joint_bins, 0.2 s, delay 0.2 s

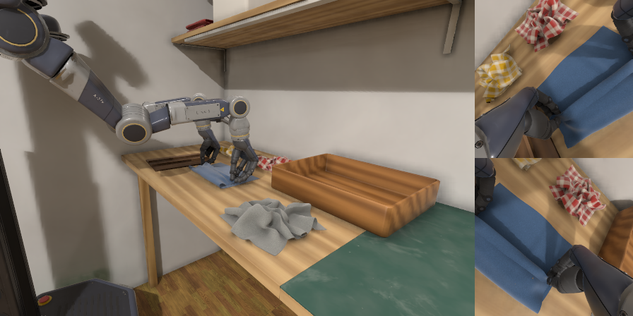R joints -17 51 34 50 -22 -87 -21, 586 -175 780, -45 -10 -88, 86 19 -47, 0, tips 14 40 125, 20 51 126, 4 49 126, -13 47 121, -27 49 110. L joints -14 46 -11 54 4 -91 27, 554 36 781, -46 -4 -88, -88 -7 47, 0, tips 17 -43 122, 24 -55 125, 6 -53 123, -11 -43 56, -22 -41 51. Torso joints 554. Base. Camera 226 -893 1070, 44 86 -27, 89 -46 1

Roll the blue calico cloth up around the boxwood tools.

129 129 128 127 128 128 128 16 127 111 131 128 139 130 128 138 130 128 136 128 127 138 128 128 128 128 128 128 128 128 28 127 140 131 129 120 129 129 121 129 129 130 132 128 129 130 128 128 128 128
